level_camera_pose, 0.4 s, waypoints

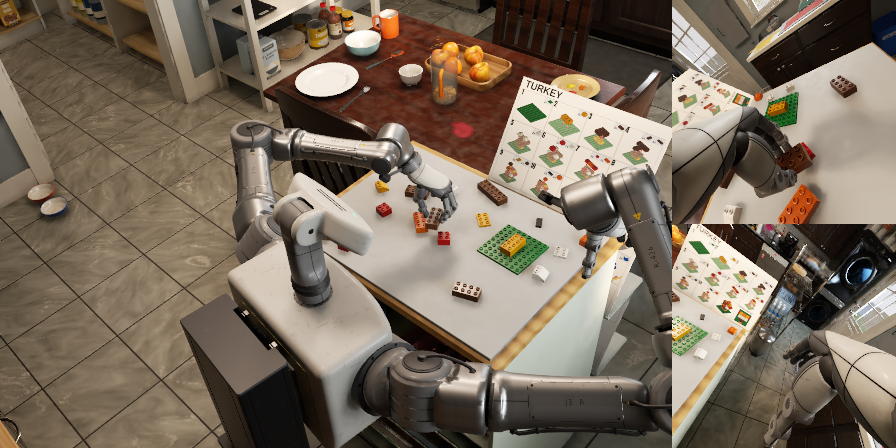R 399 975 927, 0 100 0, 80 0 60, 104, tips 9 -10 133, 25 112 135, 7 113 135, -11 113 131. L 117 1208 1336, 0 100 -1, -94 0 34, 26, tips 15 -29 134, 25 -71 135, 7 -71 135, -11 -46 60. Base. Camera 1291, -8 67 74, 99 11 0
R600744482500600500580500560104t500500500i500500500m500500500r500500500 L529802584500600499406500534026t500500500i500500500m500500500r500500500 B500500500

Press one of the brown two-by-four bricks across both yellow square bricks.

L562802569500600499422501563011t502471490i498515495m498515494r500501500
